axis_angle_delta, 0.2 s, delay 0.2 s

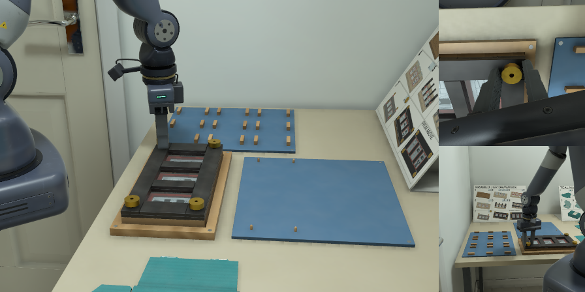R 379 -4 47, -1 0 -100, 36 93 -1, 30. Base. Camera -37 -962 480, 46 80 -40, 86 -50 -2

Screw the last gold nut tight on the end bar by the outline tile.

position: 0.0 -0.1 0.0; rotation: 0.00 0.00 -1.00 45.9; gripper: 2.2
base: 0.0 0.0 0.0
